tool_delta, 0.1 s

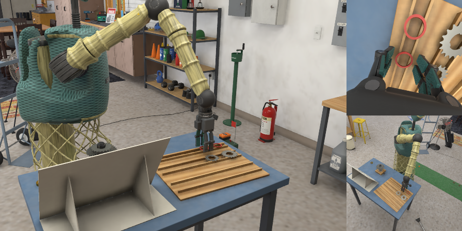R 151 678 1429, 1 100 -1, 44 -1 -90, 58. Base. Camera 716, 0 35 94, 100 -1 0

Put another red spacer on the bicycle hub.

R499500500500500500472 B500500500
